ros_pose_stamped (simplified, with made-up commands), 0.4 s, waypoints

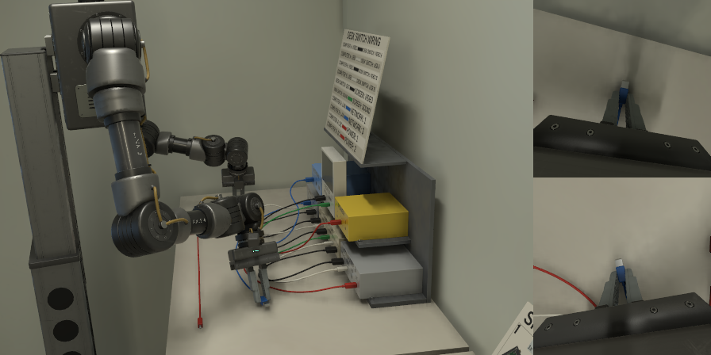R 337 -330 820, 3 -42 -91, -100 -7 0, 13. L 479 384 822, 8 41 -91, 98 -20 0, 13. Base. Camera -5 -1502 1486, 29 91 -29, 95 -31 -5
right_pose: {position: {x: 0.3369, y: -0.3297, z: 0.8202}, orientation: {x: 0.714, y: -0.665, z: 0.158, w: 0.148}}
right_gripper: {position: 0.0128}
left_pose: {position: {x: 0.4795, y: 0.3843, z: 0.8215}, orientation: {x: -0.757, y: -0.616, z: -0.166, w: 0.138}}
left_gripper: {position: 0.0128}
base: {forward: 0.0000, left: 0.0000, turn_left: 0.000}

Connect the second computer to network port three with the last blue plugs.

right_pose: {position: {x: 0.3356, y: -0.3006, z: 0.8643}, orientation: {x: 0.726, y: -0.653, z: 0.160, w: 0.146}}
right_gripper: {position: 0.0000}
left_pose: {position: {x: 0.4725, y: 0.3506, z: 0.8653}, orientation: {x: -0.764, y: -0.608, z: -0.168, w: 0.136}}
left_gripper: {position: 0.0000}
base: {forward: 0.0003, left: 0.0000, turn_left: 0.000}
